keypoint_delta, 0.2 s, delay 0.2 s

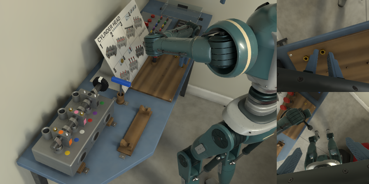R 442 526 1090, 0 100 0, 88 0 47, 110. L 303 914 1115, 0 100 0, -79 0 -62, 23. Base. Camera 942, 5 72 69, 100 -7 0

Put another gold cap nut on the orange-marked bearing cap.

L501515499500501501500501501 B500500500
